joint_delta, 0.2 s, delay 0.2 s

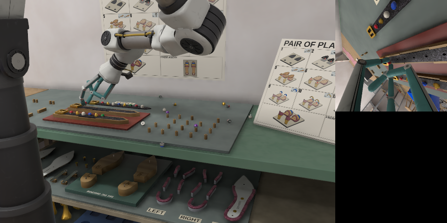R joints 43 28 -77 101 66 -48 -150, 475 135 46, 0 68 -73, -86 -38 -35, 33, tips 0 -12 199, -38 -22 123, -12 6 200. Torso joints 510. Base. Camera -457 -575 361, 88 37 -30, 38 -93 -3

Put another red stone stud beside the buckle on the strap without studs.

R496499502493511509489485t500503499i500500500m503496499 B500500500
